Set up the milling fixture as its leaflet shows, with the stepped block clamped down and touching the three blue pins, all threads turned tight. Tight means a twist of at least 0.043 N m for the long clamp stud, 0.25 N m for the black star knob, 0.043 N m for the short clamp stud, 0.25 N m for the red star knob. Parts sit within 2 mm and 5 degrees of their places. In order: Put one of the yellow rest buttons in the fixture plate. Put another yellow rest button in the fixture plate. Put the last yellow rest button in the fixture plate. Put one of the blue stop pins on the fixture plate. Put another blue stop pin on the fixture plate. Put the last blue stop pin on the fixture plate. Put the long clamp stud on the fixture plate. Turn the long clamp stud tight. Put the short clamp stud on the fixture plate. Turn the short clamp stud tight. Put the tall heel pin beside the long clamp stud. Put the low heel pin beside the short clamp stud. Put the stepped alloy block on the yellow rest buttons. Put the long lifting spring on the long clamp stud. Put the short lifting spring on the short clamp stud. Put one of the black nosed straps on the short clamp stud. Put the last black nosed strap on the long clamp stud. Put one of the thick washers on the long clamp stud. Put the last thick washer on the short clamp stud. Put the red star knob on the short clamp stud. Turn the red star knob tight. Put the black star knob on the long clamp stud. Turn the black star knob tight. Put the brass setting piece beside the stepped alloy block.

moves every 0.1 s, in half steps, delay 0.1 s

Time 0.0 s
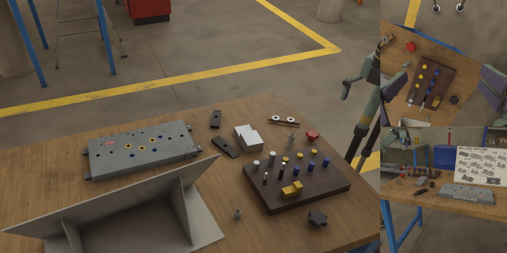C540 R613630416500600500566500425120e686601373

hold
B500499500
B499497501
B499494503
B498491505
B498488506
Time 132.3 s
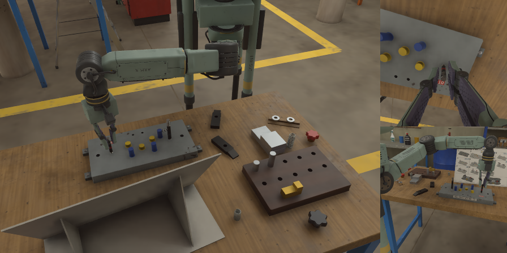C540 R433661425500600500423500436017e519609452

R502498505500390500500
R502500504500410500500
R501500502500438500483
hold
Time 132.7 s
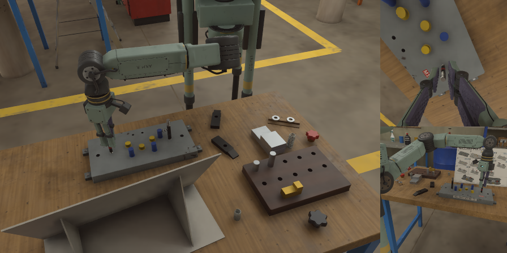C540 R434661426500600500485500401017e519606453

R500500500500492500500
R500500500
hold
hold
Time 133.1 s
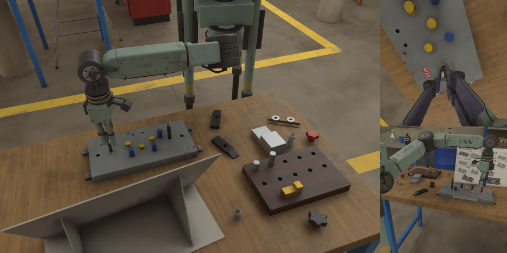C540 R434661426500600500492500400009e519605454

hold
hold
R499500498500518500500
R498500496500552500500
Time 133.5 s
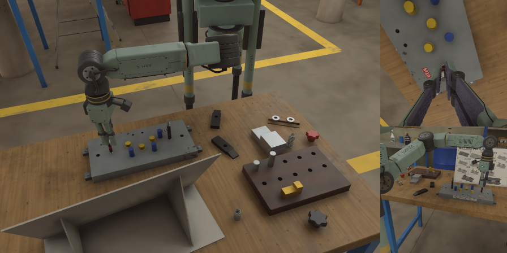C540 R433661426500600500491500400008e519605454

R498500495500584500500
R498500495500608500500
R495500494500622500500
R494500496500626500500
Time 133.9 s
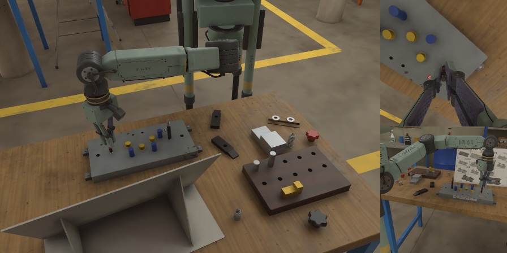C540 R433661425500600500435500424008e519608452

R494500496500624500500
R493500499501624502500
R494500501501624502500
R494500501500624500500
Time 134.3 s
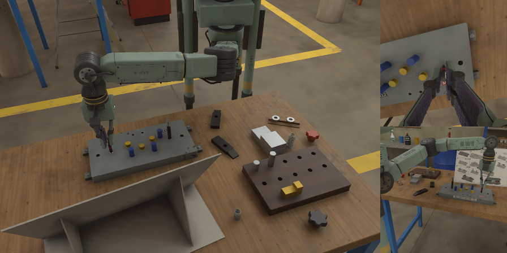C540 R432661424500600500400500503008e517613451

R495500502500622500500
R495500504500622500500
R496500506500624500500
R498500505502626499500
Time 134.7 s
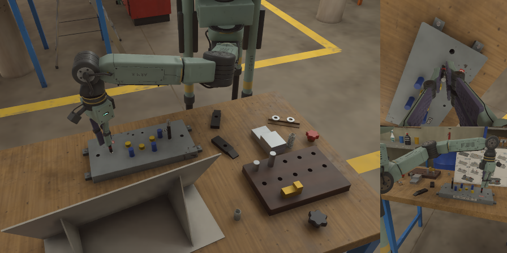C540 R431661425500600500438500578008e516616450

R499500507502624499500
R501500506500622500500
R502500505500626500500
R504500505502626499500
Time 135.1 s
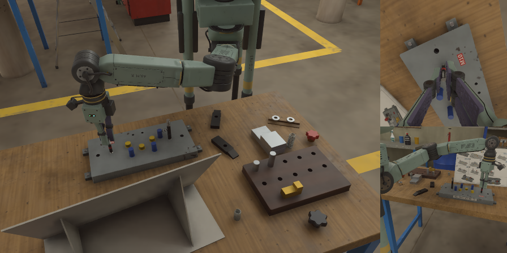C540 R430661426500600500521500598008e516619449

R504500505502624499500
R506500504500624500500e506496499
R507500501500622500500
R507500501500624500500
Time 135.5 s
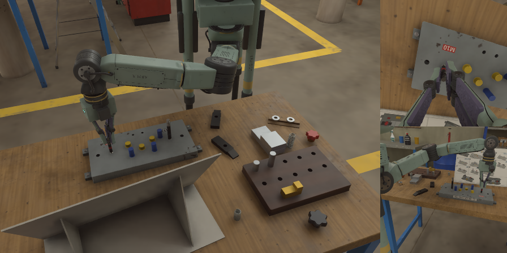C540 R431661428500600500589500546008e516621448

R508500499500624500500
R507500497500626500500e507492501
R506500495500622500500e508486503
R506500495500624500500
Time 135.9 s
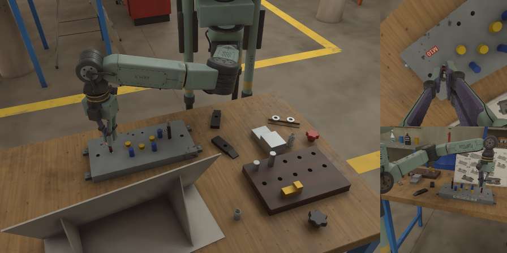C540 R433661428500600500592500460008e518621448

R504500494500610500500
R502500495500590500500
R502500495498562501500
R501500497498528501500
